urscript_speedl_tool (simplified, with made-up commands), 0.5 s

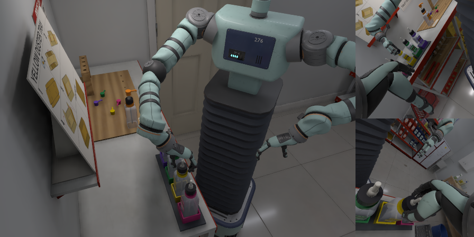R 26 704 570, 0 100 0, 98 0 -18, 41, tips 13 12 105, 17 66 106, 3 66 105. L 343 697 616, 0 100 0, 100 0 4, 81, tips 13 10 103, 18 -89 104, 3 -90 105. Base. Camera 879, 1 65 76, 100 -1 0

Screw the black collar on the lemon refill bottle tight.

right: speedl(in_tool([0.000, -0.001, 0.001, 0.01, 0.01, 0.03]), a=5)
right: rq_move(176)
right: set_thumb([0.002, 0.026, -0.004])
right: set_index([0.000, -0.023, -0.003])
right: set_middle([0.001, -0.014, -0.001])
left: speedl(in_tool([0.000, 0.000, 0.000, 0.00, 0.00, 0.00]), a=5)
left: rq_move(0)
left: set_thumb([0.000, 0.000, 0.000])
left: set_index([0.000, 0.000, 0.000])
left: set_middle([0.000, 0.000, 0.000])
set_base([0.000, 0.000, 0.000])
